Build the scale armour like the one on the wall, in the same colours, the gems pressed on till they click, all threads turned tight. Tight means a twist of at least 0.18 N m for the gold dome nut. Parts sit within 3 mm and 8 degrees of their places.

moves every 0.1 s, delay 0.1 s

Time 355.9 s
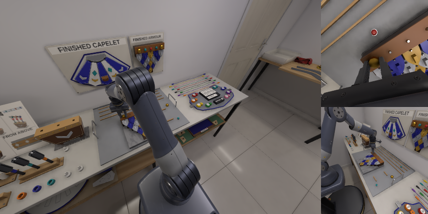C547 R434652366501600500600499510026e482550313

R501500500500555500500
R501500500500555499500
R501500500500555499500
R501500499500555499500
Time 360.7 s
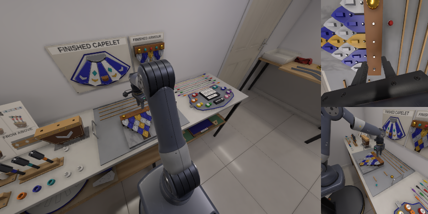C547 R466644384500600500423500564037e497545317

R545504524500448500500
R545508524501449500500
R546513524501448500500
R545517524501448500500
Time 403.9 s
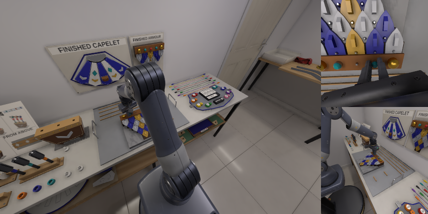C547 R444653372492599509429500430017e489545313

R501504499
R501500499
R501498499
R501497499
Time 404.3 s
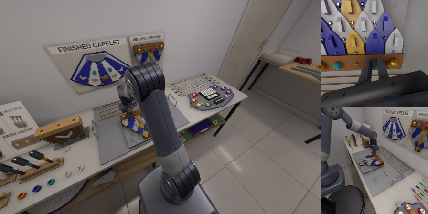C547 R444653372492599507429500430017e490545312

hold
hold
R501497499500500500512
hold
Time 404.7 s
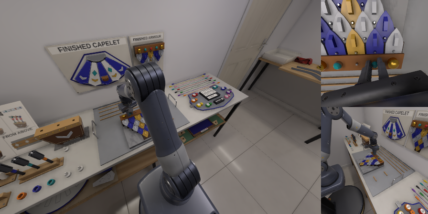C547 R445653371493599507429500430018e490545312

hold
hold
R501495500
R500486500
R497478504499500499500
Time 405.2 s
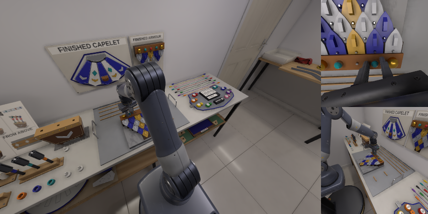C547 R445652371493599507429500430029e490545312

R493475511498500498500
R488486518497500497500
R484508523496500496500
R485528522496500496500
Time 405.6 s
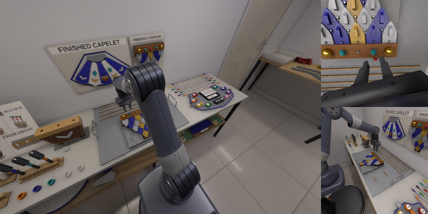C547 R441643376496600505429500430029e489546313

R491539514
R496539507499500499500
R498531504
R499518502
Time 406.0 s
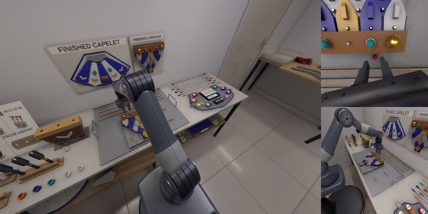C547 R436657383500600500429500430029e481558324

R500507500
hold
hold
hold
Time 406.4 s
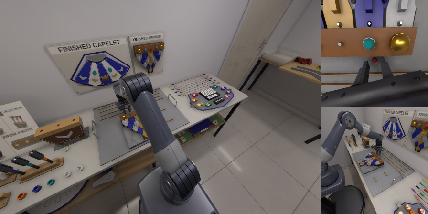C547 R436663383500600500429500430029e479561326

R501503500
R501507500
R501509500
R501508499
R501506499
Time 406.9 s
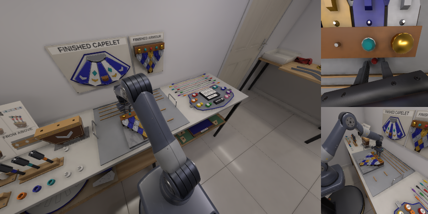C547 R436665384500600500429500430029e479562326

R501504499
hold
hold
R501499500500500500480
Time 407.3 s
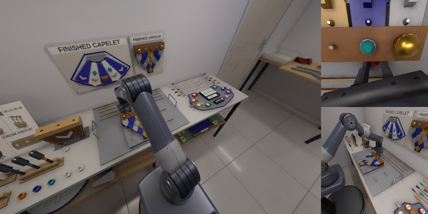C547 R436668383500600500429500430029e478563327

hold
hold
hold
R501497499
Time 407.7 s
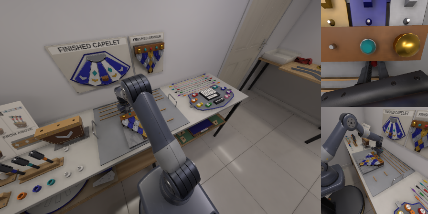C547 R436668383500600500429500430017e478563327

R501490499
R502480499
R505469498
R509462497
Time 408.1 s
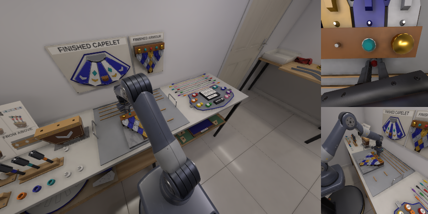C547 R436665383500600500429500430017e479561326

R515460495
R521463492
R529477489
R534495488500499500500
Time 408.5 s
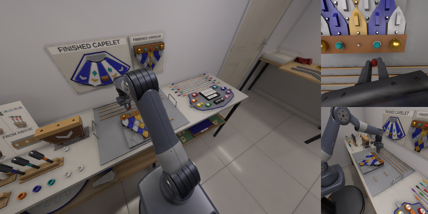C547 R442647381500600500429500430017e486552319

R528508490
R518513494
R508510497
hold
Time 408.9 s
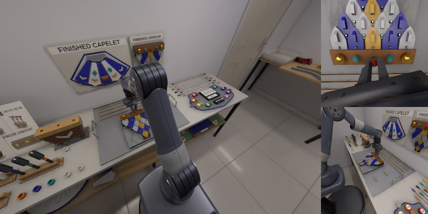C547 R453648378500600500430500429017e492547316

hold
R501499499
hold
R501501500499500500500
R501503500
R501505500
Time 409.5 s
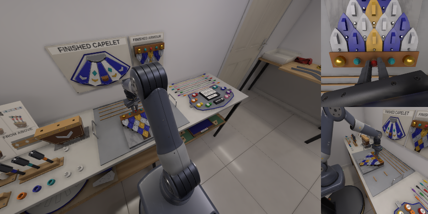C547 R454650377500600500430500429017e492547317

R501505499
R501507499
R501508499
R501509499
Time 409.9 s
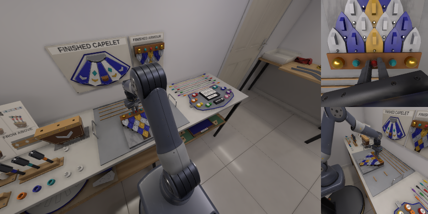C547 R454652377500600499430500429017e491548318

R501512499
R501513499
R501514499
hold
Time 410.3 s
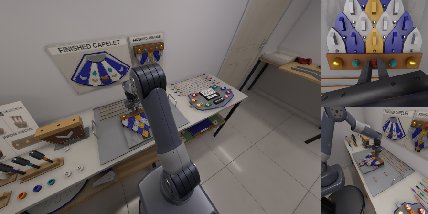C547 R453653378500600500430500429017e491549319

R501512499
R501509499
R501504499
R501501499
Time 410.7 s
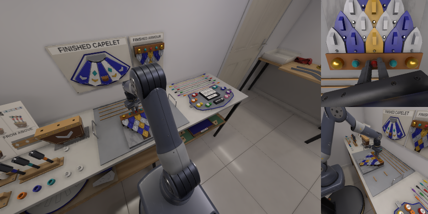C547 R454653378500600500430500429017e491548318

R501498499
hold
hold
R501497499499500500512
hold
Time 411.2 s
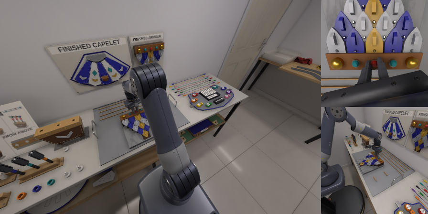C547 R454653377500600500430500429017e491548318

hold
hold
R501494499
R501483498
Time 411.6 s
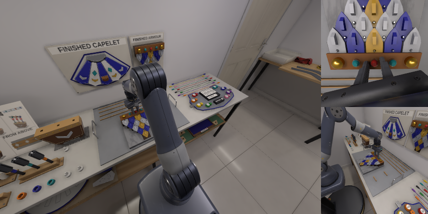C547 R454652377500600499430500429029e491548318

R503472493501502500540
R507465484501505500540
R511462475500508500540
R514461469500510500540
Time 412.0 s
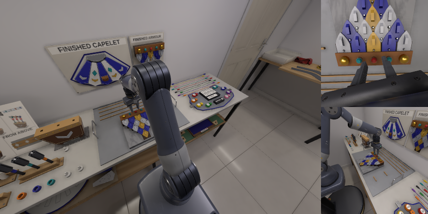C547 R455644375500600500428500431039e495543311

R514462467500511500540
R514461466500512500540
R513465469499511500540
R511473476499508500500
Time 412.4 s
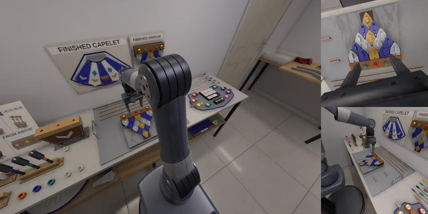C547 R461625360500600501417500445079e504534295

R507483485499505500500
R503492493
hold
hold
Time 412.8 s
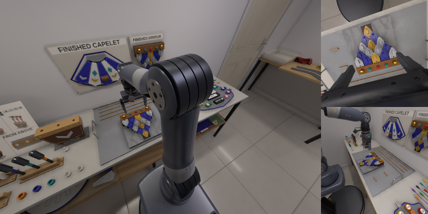C547 R464617353500600500412500452110e509531287

hold
hold
R500500501
hold
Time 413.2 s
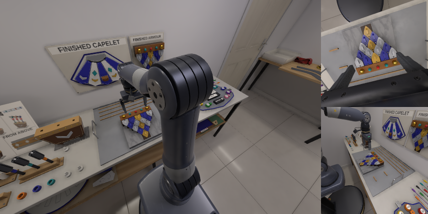C547 R464617353500600500413500452110e509531287

hold
R501500500
hold
hold
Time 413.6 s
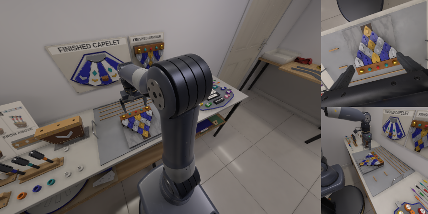C547 R464617353500600500413500452110e509531288

hold
hold
hold
hold
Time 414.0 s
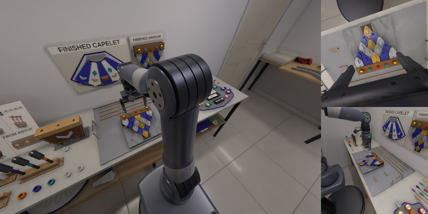C547 R464617353500600500413500452110e509532288

done
